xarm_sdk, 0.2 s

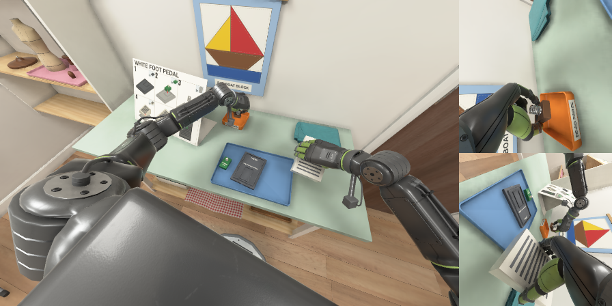R 505 -88 123, 59 -1 -81, -1 100 -1, 96, tips 15 -10 124, 21 102 124, 4 99 126, -13 99 123, -27 92 108. L 660 287 88, 40 41 -82, -68 74 4, 16, tips 10 -24 124, 24 -65 125, 6 -45 62, -10 -43 56, -22 -42 51. Base. Head 28 54. Camera 88 35 590, 52 27 -81, 46 -89 0
right.set_servo_cartesian([504.9, -87.8, 123.0, -179.0, 36.3, -178.9])
right.set_gripper_position(846)
right.move_thumb(15.0, -10.0, 123.6)
right.move_index(20.6, 101.9, 124.5)
right.move_middle(3.9, 99.3, 126.3)
right.move_ring(-12.9, 99.2, 122.6)
right.move_little(-26.9, 92.3, 108.0)
left.set_servo_cartesian([660.4, 287.1, 87.7, 177.0, 35.0, -139.2])
left.set_gripper_position(140)
left.move_thumb(10.1, -24.2, 123.8)
left.move_index(23.9, -64.6, 125.4)
left.move_middle(6.4, -45.4, 62.2)
left.move_ring(-10.3, -43.0, 55.7)
left.move_little(-22.0, -42.3, 50.6)
base.move(0.0, 0.0, 0.0)
head.move(27.6, 54.1)

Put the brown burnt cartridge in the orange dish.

right.set_servo_cartesian([504.7, -87.9, 123.2, -179.1, 36.3, -178.9])
right.set_gripper_position(714)
right.move_thumb(14.0, 29.9, 126.5)
right.move_index(20.3, 85.6, 127.4)
right.move_middle(4.7, 77.0, 125.1)
right.move_ring(-12.8, 90.5, 123.6)
right.move_little(-27.3, 93.7, 107.2)
left.set_servo_cartesian([685.6, 304.5, 78.3, 175.9, 35.6, -134.8])
left.set_gripper_position(0)
left.move_thumb(19.2, -51.8, 114.8)
left.move_index(19.9, -37.6, 113.8)
left.move_middle(6.4, -45.0, 62.7)
left.move_ring(-10.7, -43.4, 56.1)
left.move_little(-21.5, -42.3, 50.5)
base.move(0.0, 0.1, 0.0)
head.move(27.5, 54.0)
